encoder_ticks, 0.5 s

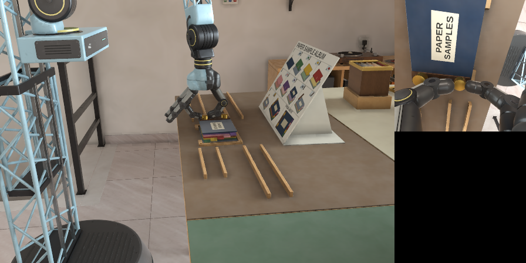R joints -9 47 -17 127 58 14 111, 545 -53 41, 0 0 -100, -99 -15 1, 17, tips 0 -22 158, 30 124 157, 0 18 160, -30 124 158. Torso joints 665. Camera 526 -1330 448, -1 94 -34, 100 -1 -3
1944,2578,1851,3496,2709,2213,3315,17,0,-22,158,30,124,157,0,18,160,-30,124,158,665

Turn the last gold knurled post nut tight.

1943,2578,1851,3495,2709,2213,3316,0,0,-6,148,30,123,159,0,-9,143,-30,124,157,665
